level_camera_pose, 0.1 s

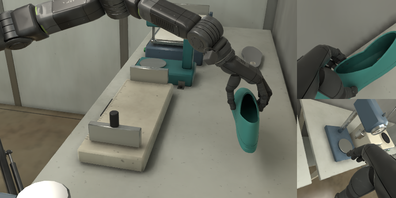R -323 241 524, 0 100 0, 53 0 -85, 96, tips 15 -12 123, 21 106 124, 4 106 125, -13 107 122, -28 104 102. L 266 443 802, 11 99 -2, -97 11 22, 54, tips 15 -15 124, 21 -83 125, 4 -84 125, -12 -82 121, -27 -85 109. Camera 580, 1 47 88, 100 -1 0
R419560381500600500553500415096t500500500i500500500m500500500r500500500l500500500 L566611450511599498403511522054t500500500i500500500m500500500r500500500l500500500

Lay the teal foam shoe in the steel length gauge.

L565611451511599498403511522039t501475495i500516499m500506499r500502500
